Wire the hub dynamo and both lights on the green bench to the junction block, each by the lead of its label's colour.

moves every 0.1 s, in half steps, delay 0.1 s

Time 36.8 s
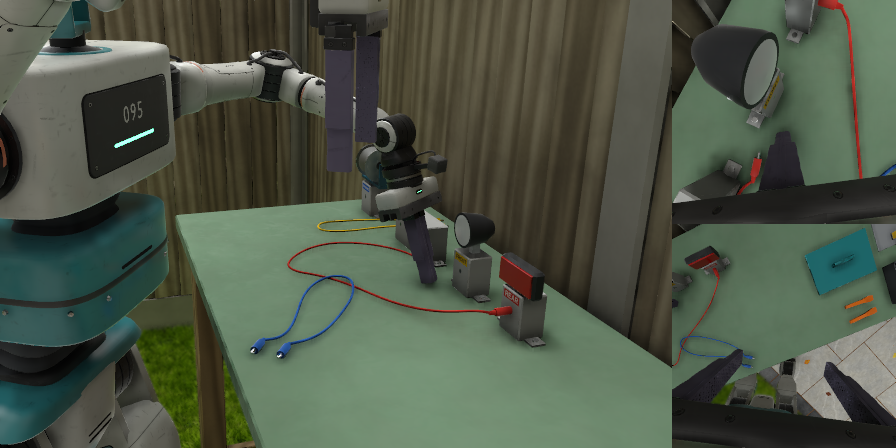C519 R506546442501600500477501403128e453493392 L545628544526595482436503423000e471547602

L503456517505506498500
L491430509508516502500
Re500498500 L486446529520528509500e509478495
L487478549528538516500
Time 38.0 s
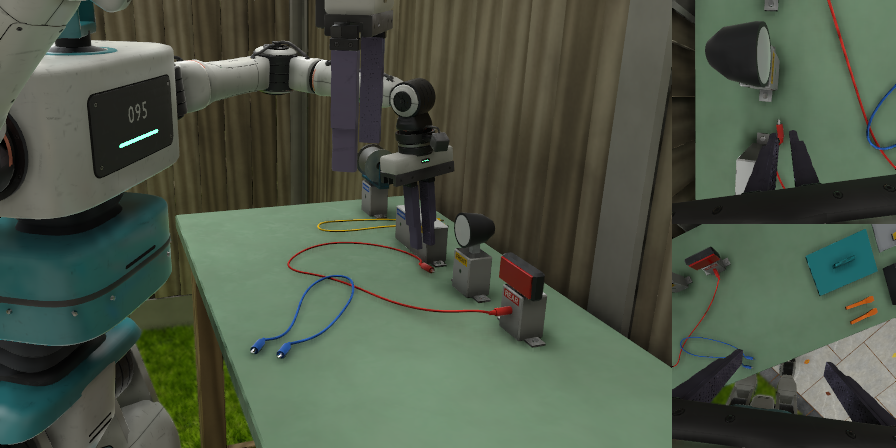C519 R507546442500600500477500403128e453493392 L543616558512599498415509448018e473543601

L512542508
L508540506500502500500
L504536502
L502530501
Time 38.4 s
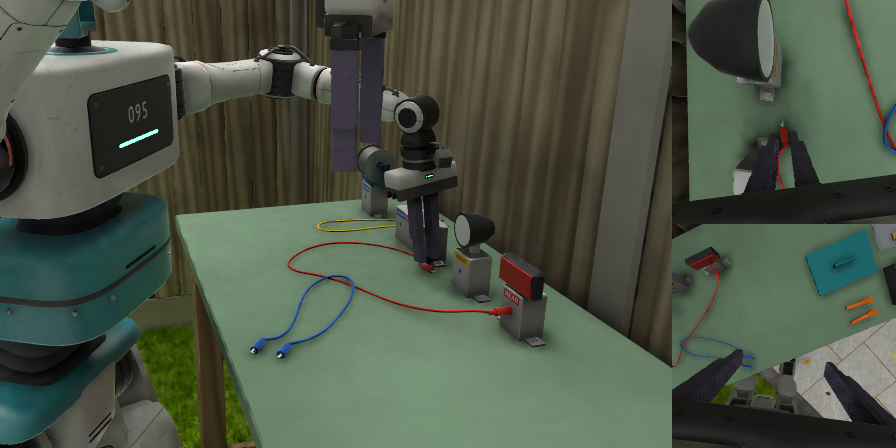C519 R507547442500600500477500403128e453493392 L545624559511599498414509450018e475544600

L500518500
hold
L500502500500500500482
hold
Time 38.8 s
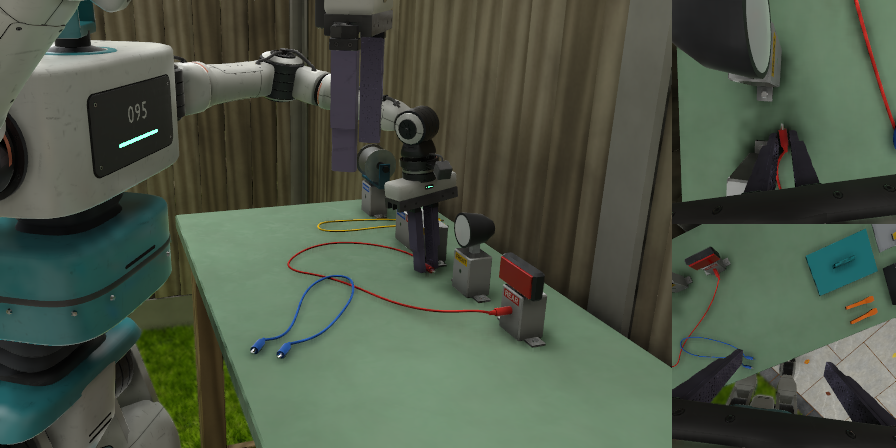C519 R507546442500600500477500403128e453493392 L545628560511599498414509450018e475545600

hold
hold
hold
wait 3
L490482497
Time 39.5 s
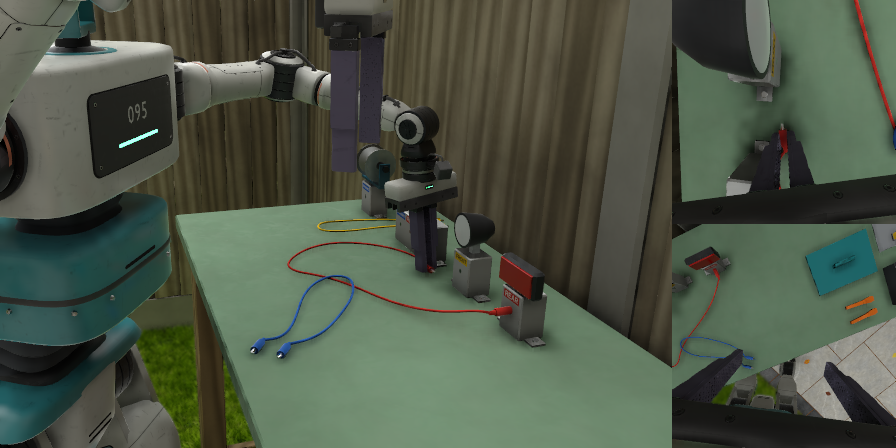C519 R507547442500600500477500403128e453493392 L545628560511599498414509450011e475546600

L480464495
L471448495499492502500
L465444499499482502500
L468464511499468502500
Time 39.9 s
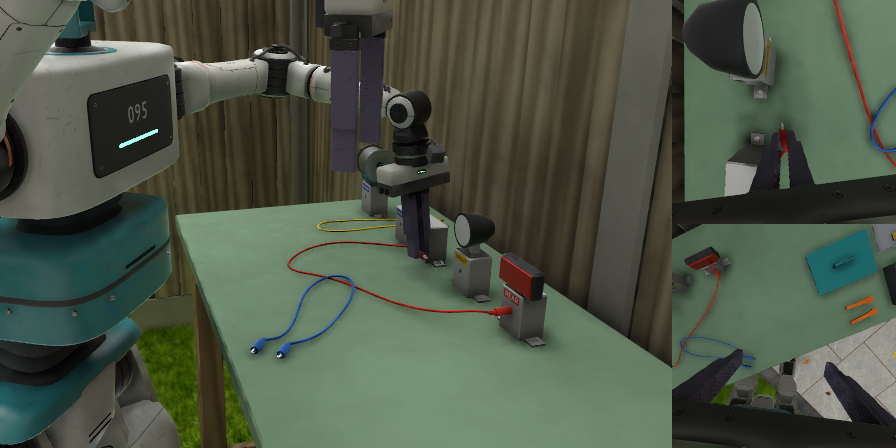C519 R507547442500600500477500403128e453493392 L540619559511599498416508446011e472544602

L473486525498454504500
L476498531496448503500
L477500529496446503500
L476498531496446503500
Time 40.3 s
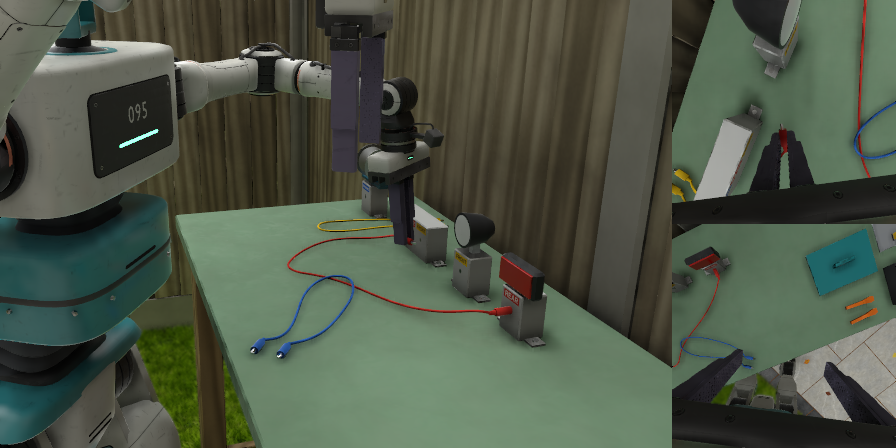C519 R507547442500600500477500403128e453493392 L534616564510600500440506420011e466544605

L476498531496446503500
L477500529497446501500
L477502529497446501500
L476500531497446501500
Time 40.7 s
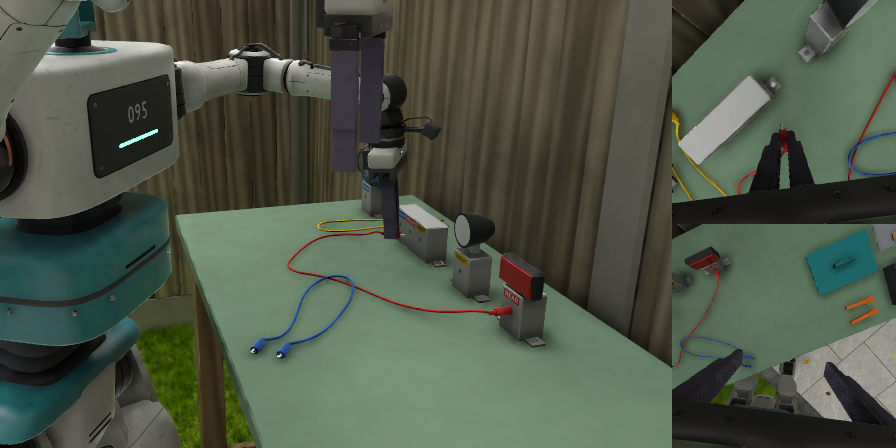C519 R507547442500600500477500403128e453493392 L528616572508600502484503401011e458545609

L476498531497446501500
L482500529497448501500
L489504528497454501500
L504510524498468499500
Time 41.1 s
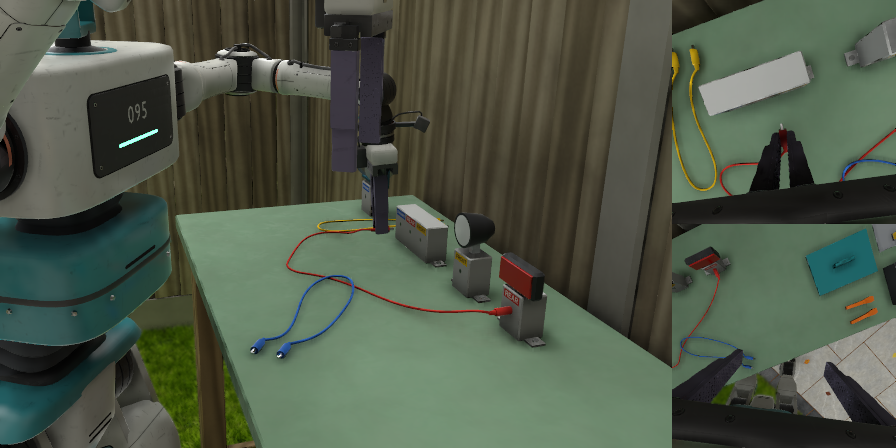C519 R507547442500600500477500403128e453493392 L524616578507600502523501403011e453545611

L520514518498482499500
L531516515500492500500
L533516514
L521510508
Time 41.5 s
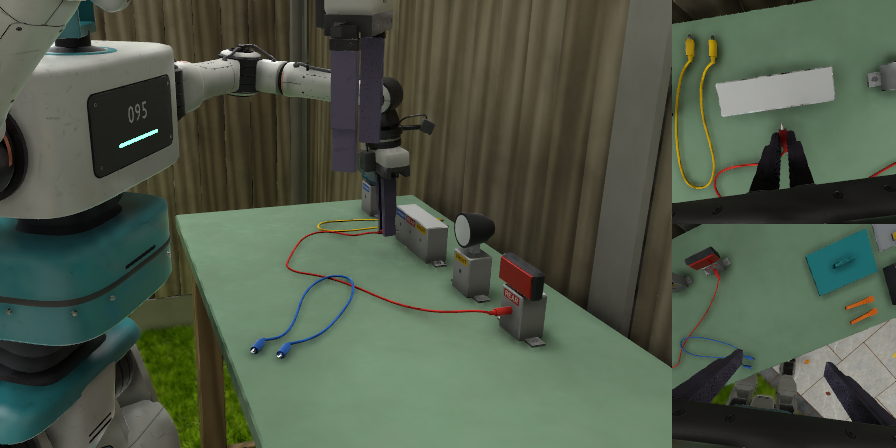C519 R507547442500600500477500403128e453493392 L529619582507600502531500405011e455545610

hold
hold
hold
hold
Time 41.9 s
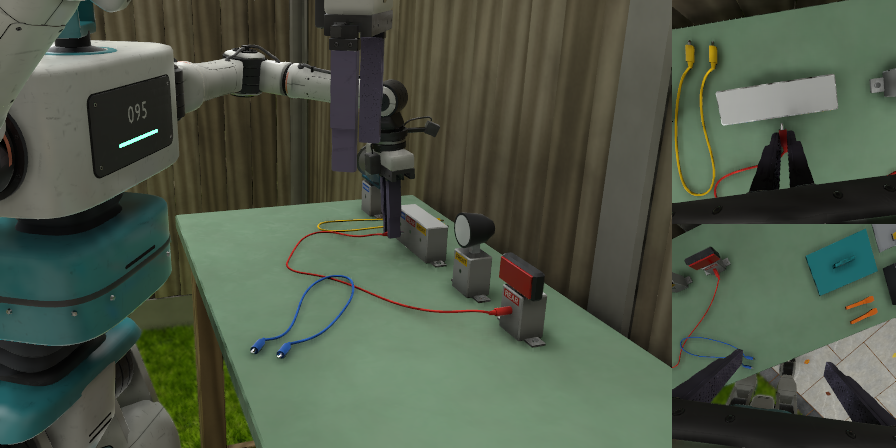C519 R507547442500600500477500403128e453493392 L531620582507600503531500405011e457545609

L506500501
L513500502
L514500502
L513500504
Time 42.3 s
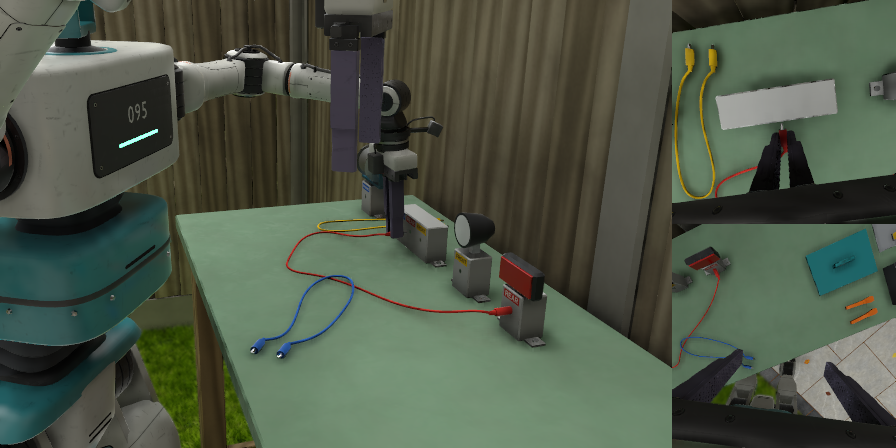C519 R507547442500600500477500403128e453493392 L532620582507600502531500405011e458545609

L513500504
L513500504
L516500503
L520500505500500496500
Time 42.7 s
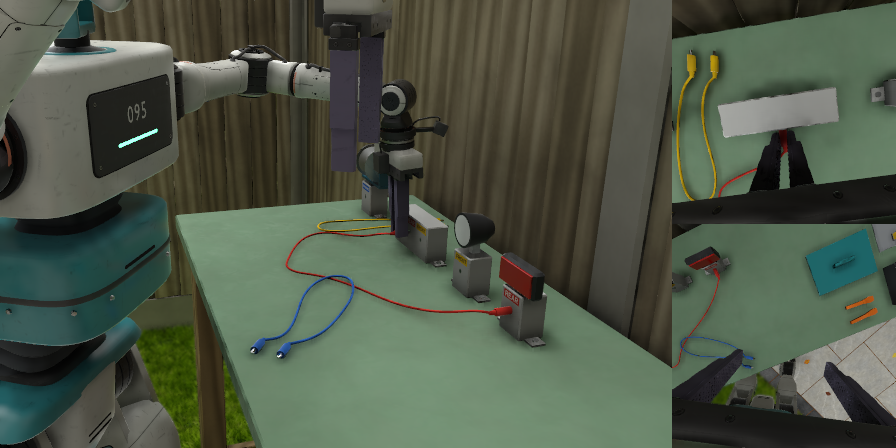C519 R507546442500600500477500403128e453493392 L535620583506600502531500405011e460545608

L523502507501500494500
L525502508502500492500
L522502506
hold
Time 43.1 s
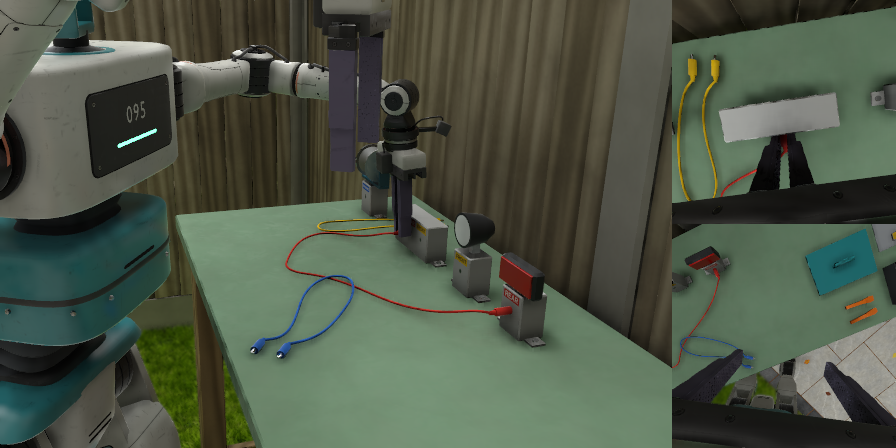C519 R507546442500600500477500403128e453493392 L536620584507600502531500405011e461545607

hold
L512500503500500496500
L504500500501500498500
L501500498
L497500496
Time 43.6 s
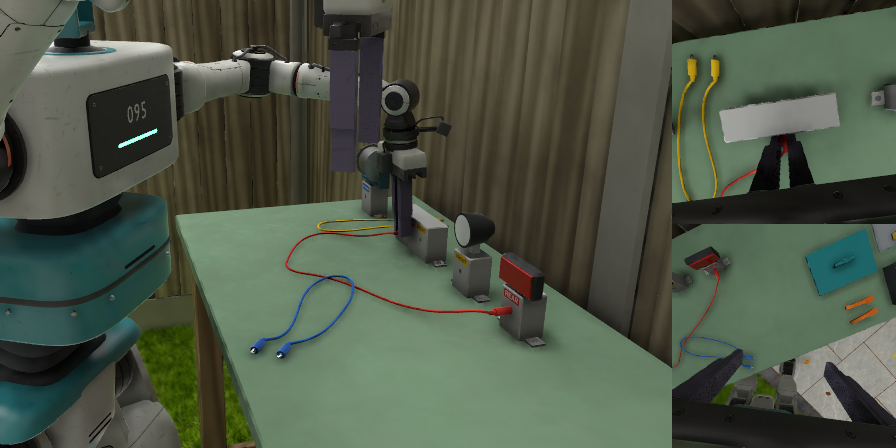C519 R507547442500600500477500403128e453493392 L536620584507600503531500405011e461545607

L497500496498500499500
hold
hold
L499500497499500502520
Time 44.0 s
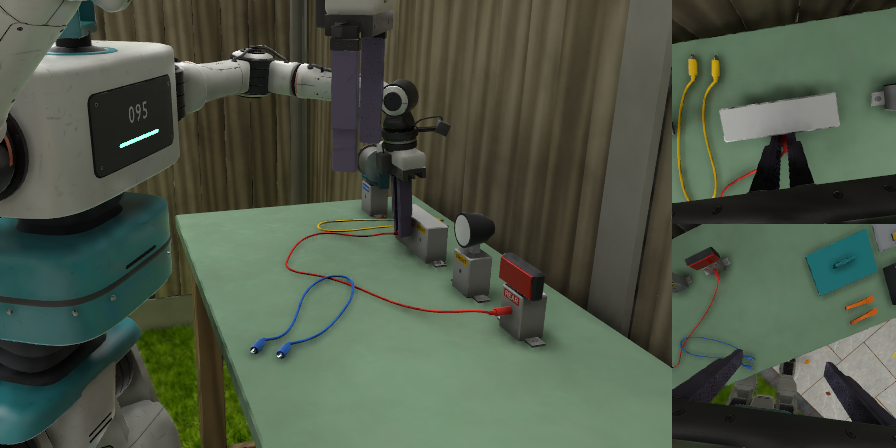C519 R507547442500600500477500403128e453493392 L536620584508600503531500405011e461545608

hold
hold
hold
L500500500
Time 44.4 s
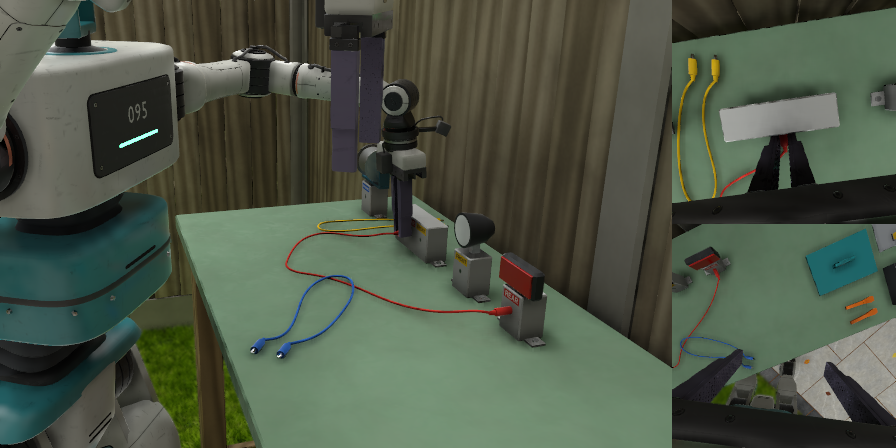C519 R507547442500600500477500403128e453493392 L536620584507600502531500405024e461545608

hold
hold
hold
L498476499
L497448501
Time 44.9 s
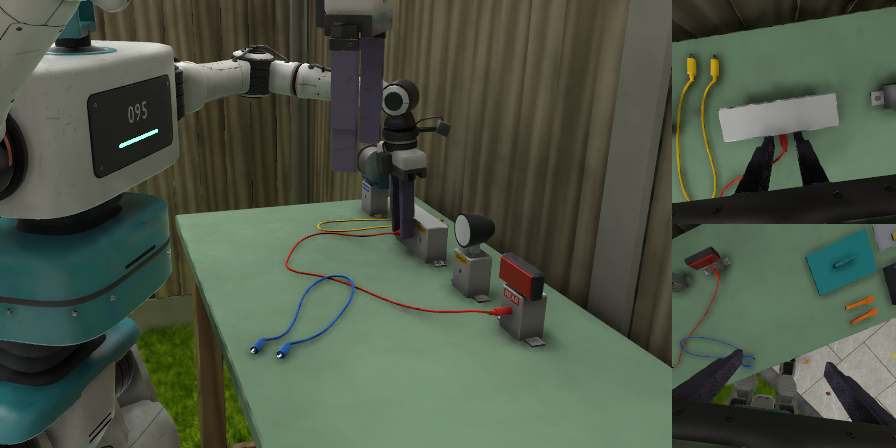C519 R507547442500600500477500403128e453493392 L536620584507600502531500405031e461545608

L498424504501500498500
L499412511501502498500
L510432534502504496500
L526464557503506495500
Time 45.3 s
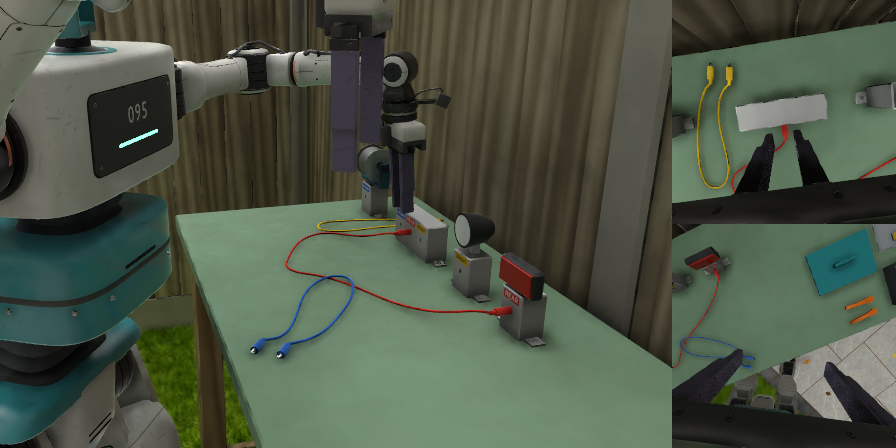C519 R507547442500600500477500403128e453493392 L536604585508600502531500405031e460544608

L540498579502510492500
L550522595503512490500
L555532604503512488500
L556534605503514488500
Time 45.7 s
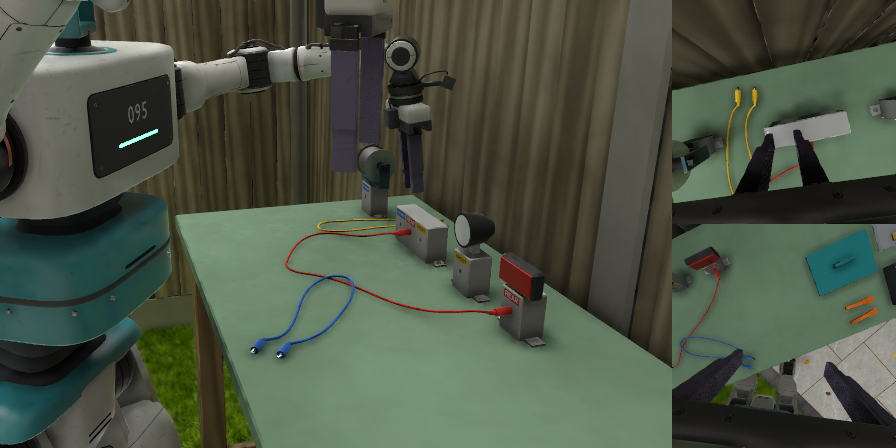C519 R507547442500600500477500403128e453493392 L544602601514599503524499403031e460544608

L555534604503514488500
L551536597504512487500e536502484
L533542565e526504488
L515542529504502495500e514508493
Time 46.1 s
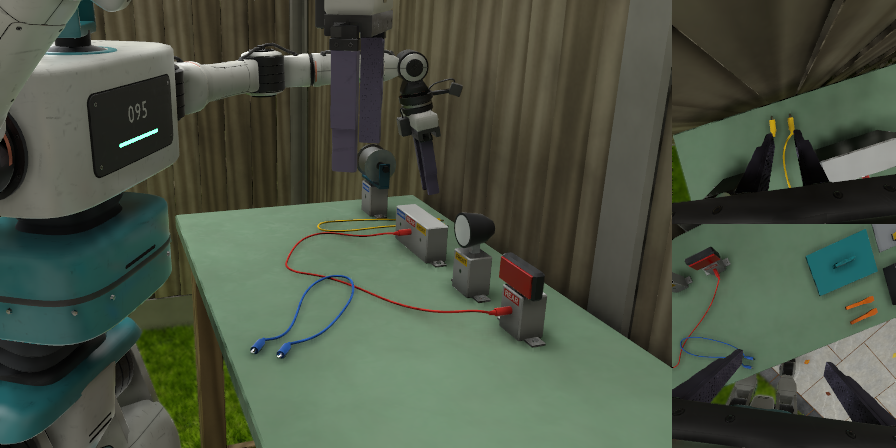C519 R507546442500600500477500403128e453492392 L555609623522597502514499401031e467545604

L506526510e503504499
hold
hold
hold
